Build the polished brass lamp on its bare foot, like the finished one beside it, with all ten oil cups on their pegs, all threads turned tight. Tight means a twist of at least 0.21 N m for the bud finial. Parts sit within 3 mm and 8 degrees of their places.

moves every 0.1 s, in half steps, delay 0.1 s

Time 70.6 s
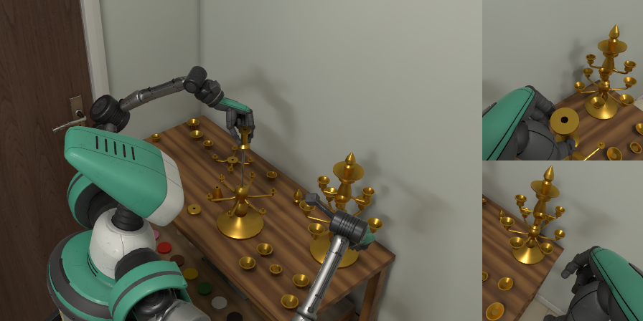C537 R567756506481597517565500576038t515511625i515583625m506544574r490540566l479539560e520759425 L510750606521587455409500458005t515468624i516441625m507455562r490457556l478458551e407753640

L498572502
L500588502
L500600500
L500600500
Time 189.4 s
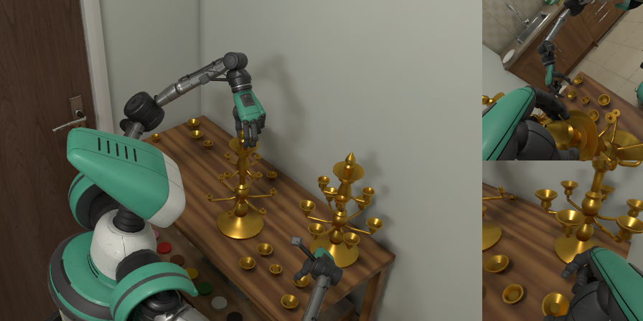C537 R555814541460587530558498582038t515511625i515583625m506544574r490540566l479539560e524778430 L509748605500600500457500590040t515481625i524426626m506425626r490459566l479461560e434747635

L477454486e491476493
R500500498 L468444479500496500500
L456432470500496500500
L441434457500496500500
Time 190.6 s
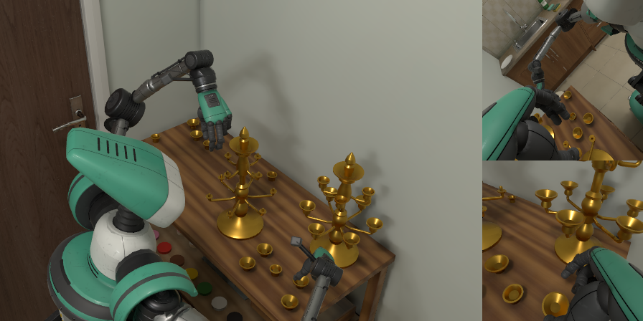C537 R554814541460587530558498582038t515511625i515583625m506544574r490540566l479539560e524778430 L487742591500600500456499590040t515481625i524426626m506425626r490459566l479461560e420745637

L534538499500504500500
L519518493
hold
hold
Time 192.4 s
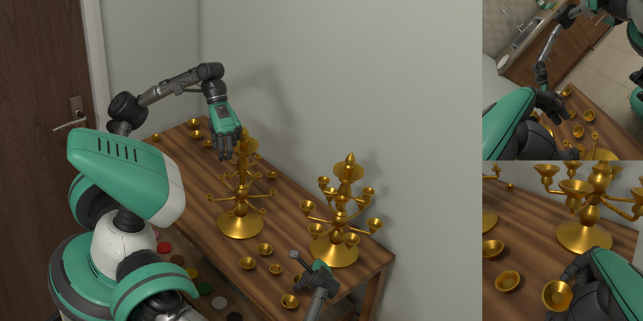C537 R554826542460587530558498582028t515516624i515575625m506544574r490540566l479539559e524782431 L493750591500600500458500591040t515481625i524426626m506425626r490459566l479461560e422748638

Rt501509499i501492499m500500497r500500497
Rt500509499m500500497r500500497l501501498
Rm500500497r500500497l500500498
R500498500m500500497r500500497l500500498
Rm500500497r500500497l500500498
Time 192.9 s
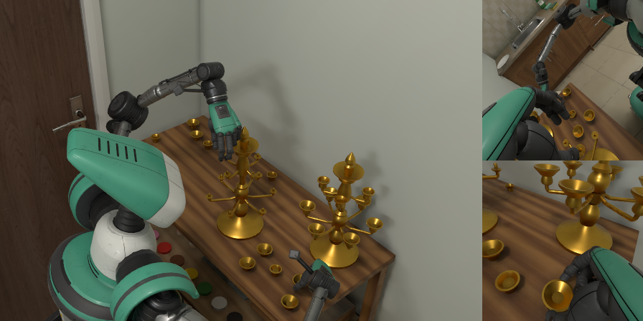C537 R554826542460587530558498582027t515517624i515575625m506544569r490540561l479540555e524782431 L493749591500600500458500591040t515481625i524426626m506425626r490459566l479461560e422748638

hold
Rt501508499m500500497r500501498l500501498
hold
hold
R494476502500498500500m500501499r499501499l500501499
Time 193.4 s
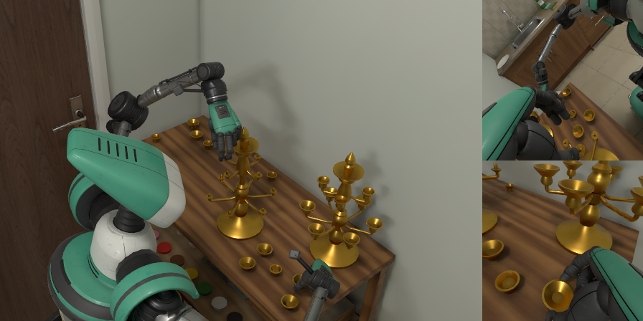C537 R554826542460587530558498582027t515517624i515575625m506544564r490541558l479541552e524782431 L493749591500600500458500591040t515481625i524426626m506425626r490459566l479461560e422748638

R490454503
R484426499500496500500e500472496
R479408492500496500500
R473396488500496500500
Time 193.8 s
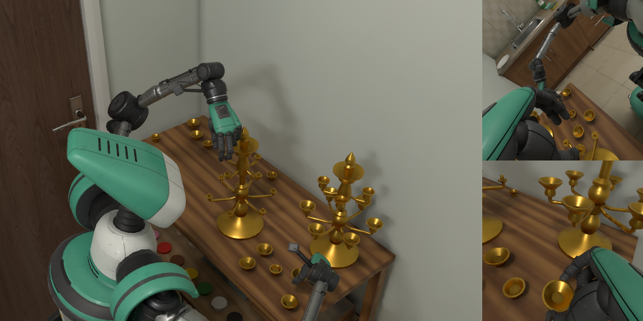C537 R553818542460587530556498583028t515517624i515575625m506545563r490542557l478542551e524780430 L493750591499600500458500591040t515481625i524426626m506425626r490459566l479461560e422748638

R467400489
R461404505500498500500
R456412527
R453430556500498500500e527476542
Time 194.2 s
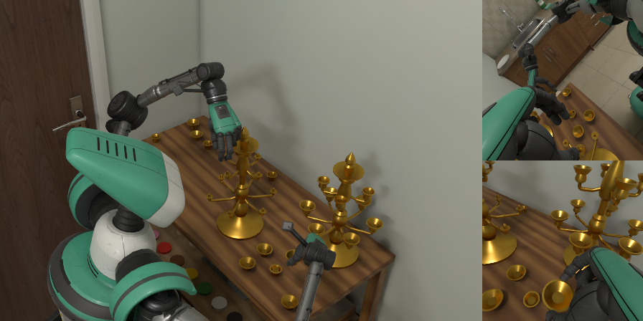C537 R546797541459587529555498583028t515517624i515575625m506545563r490542557l478542551e523774429 L493750591500600500458500591040t515481625i524426626m506425626r490459566l479461560e421748638

R456448579e535476563
R462468595e538480579
R470478602e535484589
R476486604502502500500e529486593
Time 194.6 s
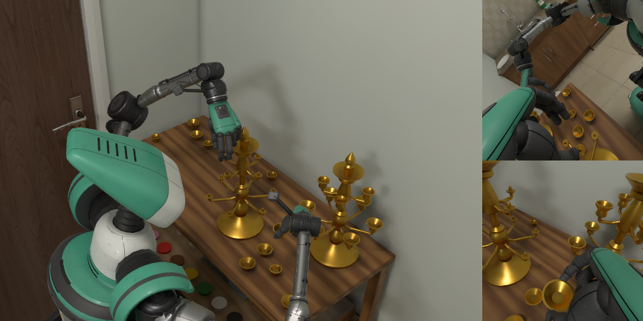C537 R538786556459587529554498584028t515517624i515575625m506545563r490542557l478542551e530769441 L493750591499600500458500591040t515481625i524426626m506425626r490459566l479461560e422748638

R481494607t502508499r500501499e522488596
R489500607502504498500e516490600
R497506610e510492601
R507508609502504500500e502494600
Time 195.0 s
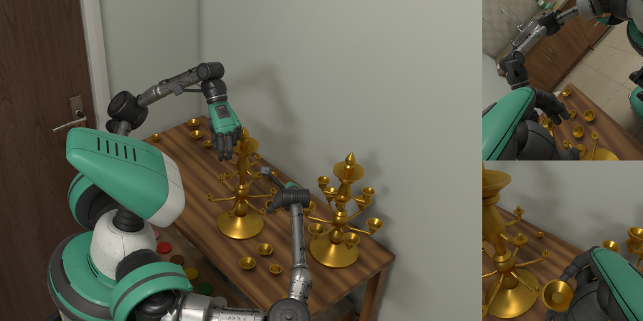C537 R534784578459587529555498583028t516517624i515575625m506545563r490542556l478542551e535766461 L493749591500600500458500591040t515481625i524426626m506425626r490459566l479461560e421748638

R515512608e494496600
R524512600
R529516591502504498500
R528516570
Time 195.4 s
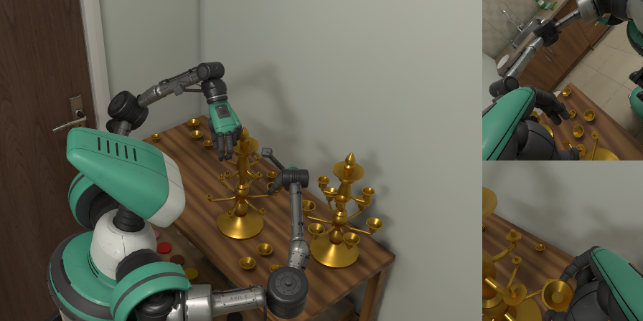C537 R536787600459586530556498583028t516517624i515575625m506545563r490542556l478542551e534765482 L493749591500600500458500591040t515481625i524426626m506425626r490459566l479461560e422748638

R526512546
R518506522
hold
R500500500
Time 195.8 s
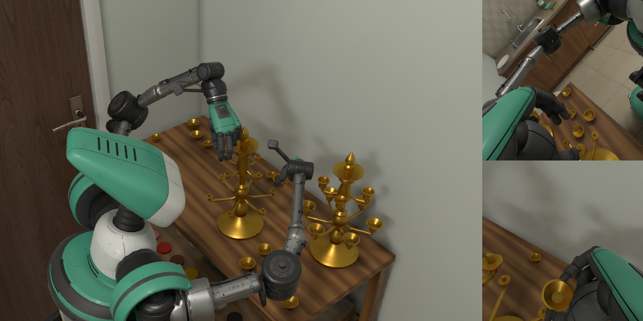C537 R541789610460587531557497582028t516517624i515575625m506545563r490542556l478542551e531766493 L493750591500600500458500591040t515481625i524426626m506425626r490459566l479461560e421748638

hold
hold
hold
R490500497
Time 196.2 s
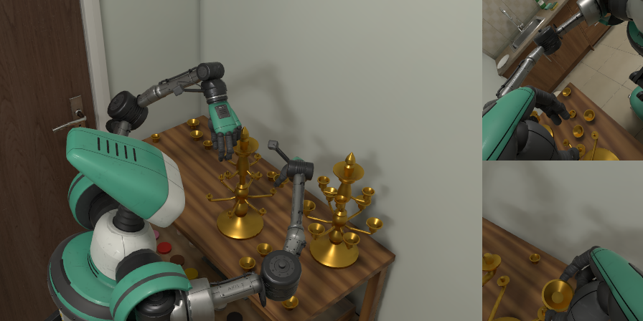C537 R541790611461587531558497582028t516517624i515575625m506545563r490542556l478542551e531766493 L493750591500600500458500591040t515481625i524426626m506425626r490459566l479461560e421748638

R478504494502500498500
R472506494
R474506494
R484506497
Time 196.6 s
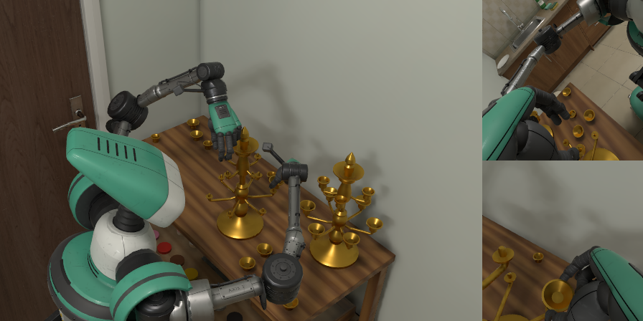C537 R537791610462587532558495582028t516517624i515575625m506545563r490542556l478542551e532767491 L493749591500600500458500591040t515481625i524426626m506425626r490459566l479461560e421748638

R492508499
R500508500
R500506500
hold
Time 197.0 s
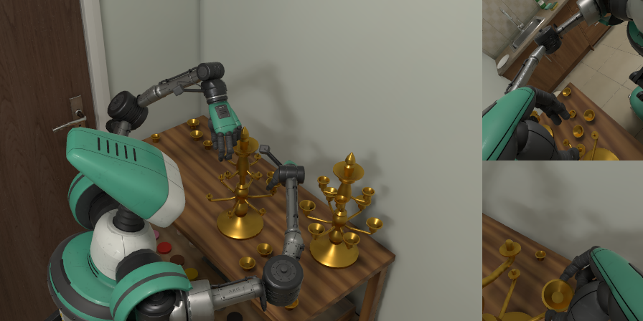C537 R536792610461587532558496582028t516517624i515575625m506545563r490542556l478542551e532768491 L493750591500600500458500591040t515481625i524426626m506425626r490459566l479461560e421748638

R498500498500500498500
hold
hold
R500498500
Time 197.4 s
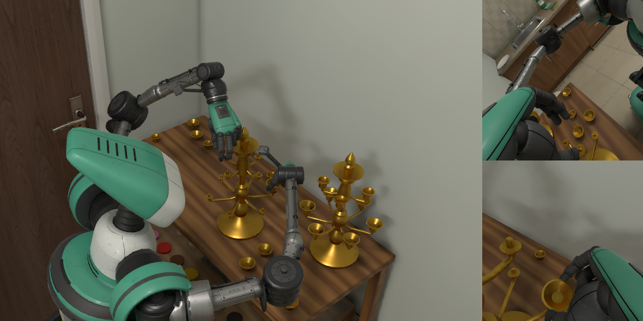C537 R536793609462587532557495582028t516517624i515575625m506545563r490542556l478542551e532768490 L493749591500600500458500591040t515481625i524426626m506425626r490459566l479461560e421748638

Lt499503501i499495501m500504498
Rt499508499 Lt499512501i497485501m499518487
Lt500523500i496476500m499529467
Lt500526498i494477497m500523459
Lt500519497i494485496m501511466
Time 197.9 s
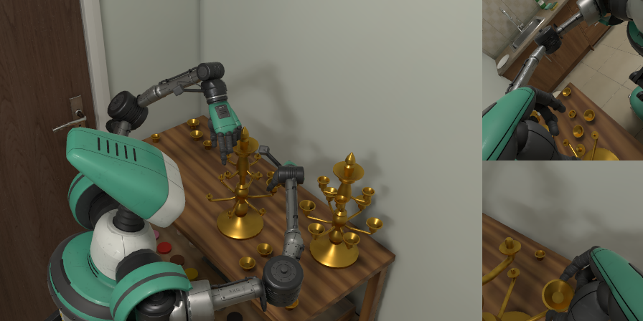C537 R536793610462587532558495582027t515517624i515575625m506545563r490542556l478542551e532768490 L493750591500600500458500591055t515499626i520404627m505452600r490459566l479461560e421748638

Lt500509498m501503486
Lm500501494
Lm500500497
Rt502508499 Lm500499497
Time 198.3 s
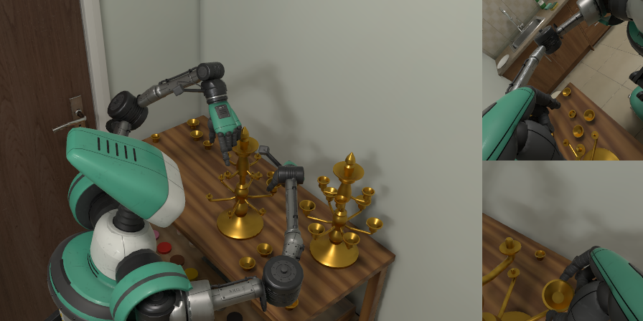C537 R536793610462587532557495582027t514517624i515575625m506545563r490542556l478542551e532768490 L493750591500600500458500591069t515512623i515398625m506457576r490459566l479461560e421748638

R500502500
R500506500
R500508500
R500508498t500506499i500494499
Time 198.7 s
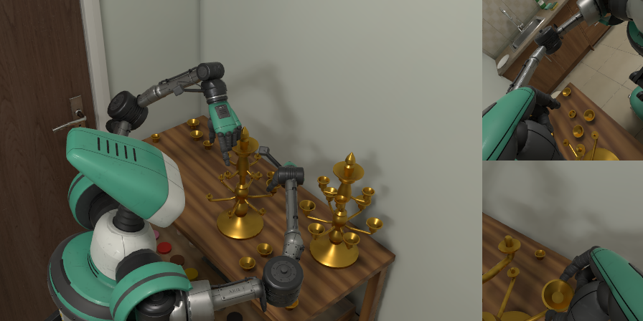C537 R536794610462587532557495582028t516517624i515575625m506545563r490542556l478542551e532768491 L493750591500600500458500591070t515512623i515398625m506456574r490459566l479461560e421748638

R500506498t500502500i500498500
Rt500499500i500501500
Ri500501500
R500498500t500498500i500502500
Rt500497500i500502500
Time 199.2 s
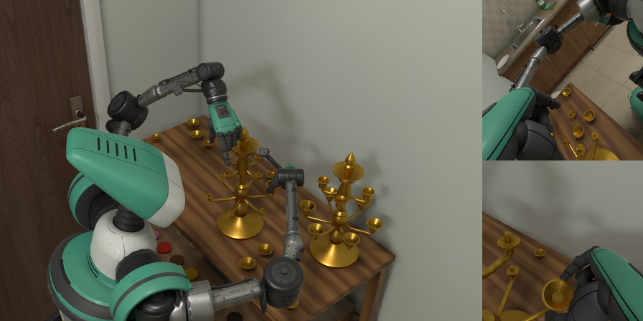C537 R536795610462587532557495582030t515516624i515576626m506545563r490542556l478542551e532769490 L493749591500600500458500591070t515512623i515398625m506456574r490459566l479461560e421748638

Rt500495500i500506500m500500502r500499501l500499501
Ri500506500m500499505r500499504l500499504
Rm500499507l500499503
R498496500m500499507r500499507l501498503 L498500502500498500500t500498501i500501500
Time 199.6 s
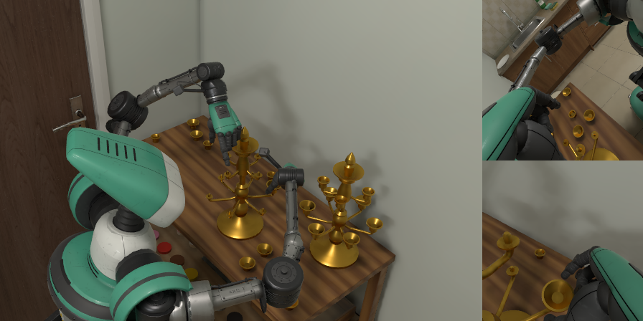C537 R536795610462587532557495582037t515511624i515582626m506544567r490541559l478540554e532769490 L493750591500600500458500591070t515512623i515398625m506456574r490459566l479461560e421748638

R498484500500498500500m500500505r500499505l501498503 L489502515500488500500t500497501i500503501
R496470498500494500500m500500503r500499504l501499503e500484506 L476502530498476502500t500491502i500508502m500500498r500500498l500499498
R495458488500490500500r500500502e500480496 L467504539496466504500t500498501i500498500m500500501r500501500l501500500
R492454469500486500500m500500501l500500502 L464506545496462504500t500499500i500498499m500500501r500500501
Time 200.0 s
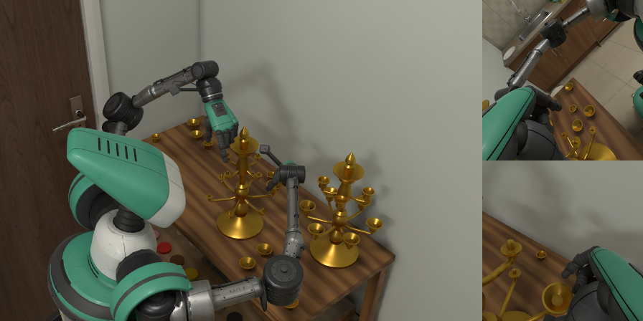C537 R536791609461587531555495583038t515510624i515583626m506543573r490540565l479539557e532767491 L490750595499600499448500585060t515506625i515404627m506456573r490460565l478461559e418750639

R493464441500482500500r500500501 L466506547498462504500t500495500i500503499l500500501
R491486415498480502500 L468508546498462506500t500489500i500507499
R490508403498480502500 L470508548496462506500t500489500i500506499
R486522401498480502500 L472510550496462504500t500490499i500508499
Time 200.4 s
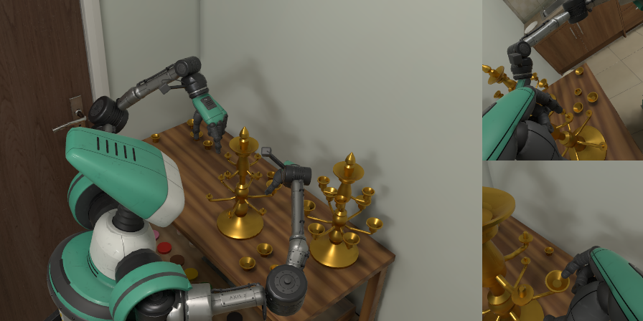C537 R534785596457587525545496589038t516510624i515583626m506543574r490540566l478538559e534767483 L483752605496600496426500568050t515498625i515409626m506456574r490460566l478461560e406754640

R480536402498480502500e505528410 L472512552496462502500t500498500i500504500
R476542404498484502500 L472514552496462502500t501486499i501516499m500500498r500500498l501500498
R473550410498490502500 L474514552496462504500t500497500i500503500m501500500r500500499l501500500
R470554419 L478514552496462504500t500487499i500512499m500500499r500500499l500500499
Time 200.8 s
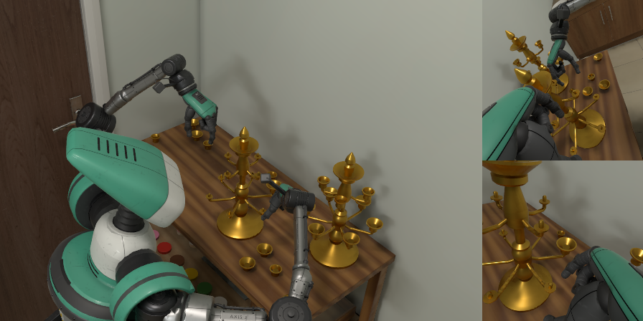C537 R529792576454587520534496594038t515510624i515583626m506543574r490540566l478538559e535772464 L477755615496600491411501545033t516487624i516421625m506456573r490460565l479461559e396760639

R472556444498500502500 L480516553494462502500t499504500i499495500m500500501r500500501l500500501
R480558472498504502500 L480518555494462502500
R498560504498510502500 L481520557496462502500
R514560523498516500500 L483520557496462500500
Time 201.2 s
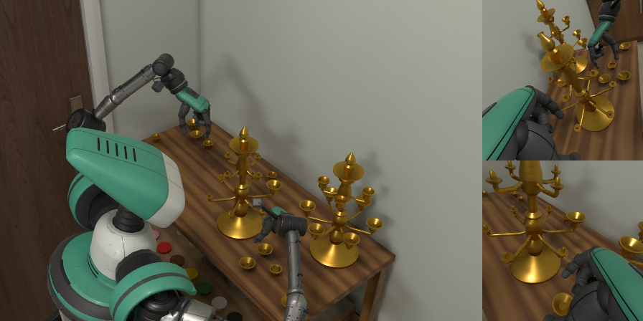C537 R525804567454587520535497594038t515510624i515583626m506543574r490540566l478538559e533778451 L473758626498599486402501519036t515488624i515418625m506456574r490460566l479461560e388764637

R524550526500518500500e503508514 L486520555496462500500
R522536520500516500500 L486520555496462500500
R515518509500510500500 L488522553496462500500
R506506502 L488522553494462500500
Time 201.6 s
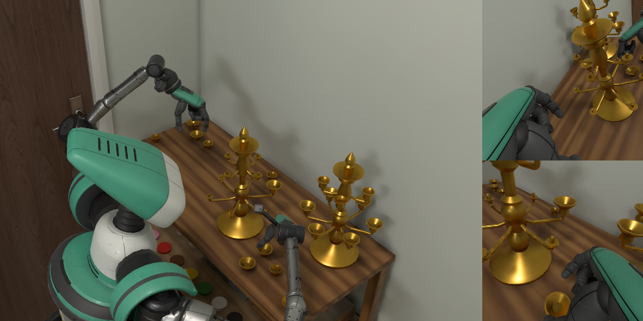C537 R529813571456587524546498589038t515510624i515583626m506543574r490540566l478538559e533780453 L470762638502598483400501492038t515490624i515417625m506456574r490460566l479461560e382768635

L488522555494462500500
L489522557496460498500
L492522556496460498500e483516493
L492524556496462498500e485514493
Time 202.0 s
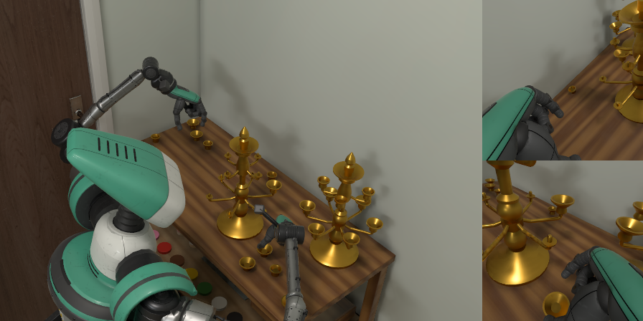C537 R529814571457587525546498589038t515510624i515583626m506543574r490540566l478538559e533781453 L468767649509598480407501464038t515490624i515417625m506456574r490460566l479461560e377771632

L492524556496462498500e487510493
L492524556496462498500e485506491
L492526554496462496500e487506493
L492524556496462496500e489506493
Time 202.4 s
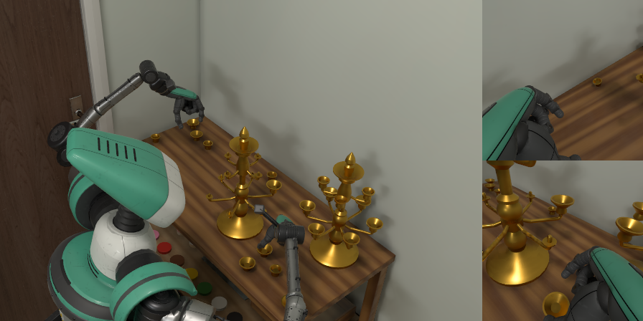C537 R529814571457587525546498589038t515510624i515583626m506543574r490540566l478538559e533780453 L467772661516597480420501440038t515490624i515417625m506456574r490460566l479461560e375773631

L494524556496462496500e492504495
L494526554496462496500e494504498
L494526554498462496500e496504498
L494524556498460496500
